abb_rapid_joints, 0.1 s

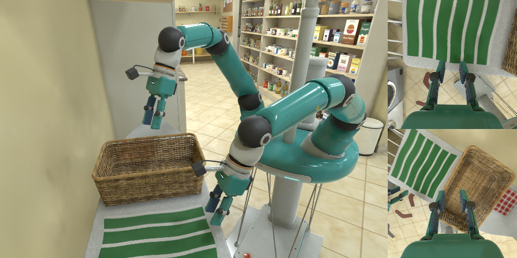R joints -7 29 64 -28 68 21, 626 -268 1158, 38 -9 -92, -22 -98 0, 33. L joints -19 60 53 -12 54 -18, 678 -24 985, 29 -25 -92, -65 -76 1, 32. Torso joints 557. Camera 1051 192 1426, -73 -53 -43, -58 82 -3
T_ROB_R: MoveAbsJ [-6.6,29.0,63.9,-28.2,68.3,21.3], vmax, fine, tool0;
T_ROB_R: g_MoveTo 32.9;
T_ROB_L: MoveAbsJ [-19.5,59.7,52.9,-12.1,53.7,-18.0], vmax, fine, tool0;
T_ROB_L: g_MoveTo 32.0;
Set_torso [556.6];

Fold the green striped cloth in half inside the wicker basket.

T_ROB_R: MoveAbsJ [-7.0,29.3,64.5,-28.8,66.7,22.4], vmax, fine, tool0;
T_ROB_L: MoveAbsJ [-18.8,62.9,50.7,-11.5,51.2,-19.9], vmax, fine, tool0;
